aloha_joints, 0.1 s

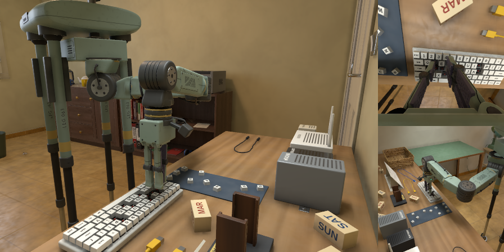R joints -46 88 81 109 -92 -96 90, 698 -80 796, 2 -5 -100, 44 -90 5, 26. Torso joints 569. Base. Camera 1181 -394 1061, -74 63 -23, 65 76 0
[-0.800, 1.543, 1.410, 1.906, -1.598, -1.678, 1.577, 0.22, 0.569, 0.000, 0.000, 0.000]

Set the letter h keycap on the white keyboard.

[-0.896, 1.546, 1.388, 1.917, -1.605, -1.714, 1.488, 0.22, 0.569, 0.000, 0.000, 0.000]
